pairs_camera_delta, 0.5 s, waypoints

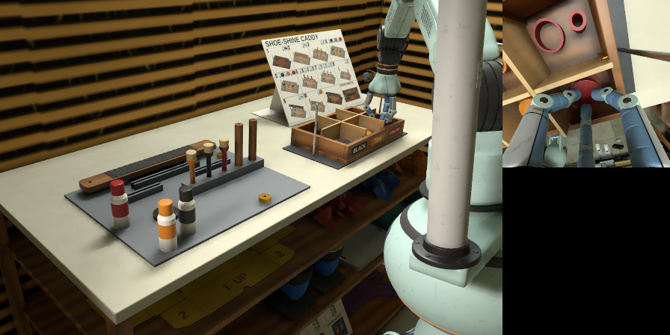R 406 -151 1437, -1 90 43, 100 4 -7, 19, tips 0 -18 147, 15 9 146, -15 9 147. Base. Camera 527, 2 -90 -43

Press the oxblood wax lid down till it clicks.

position x=+0 y=+13 z=+6 grip=+1 thumb thumb_x=+0 thumb_y=+0 thumb_z=+0 index index_x=+0 index_y=+0 index_z=+0 middle middle_x=+0 middle_y=+0 middle_z=+0 | base forward=+0 left=+0 turn_left=+0.0
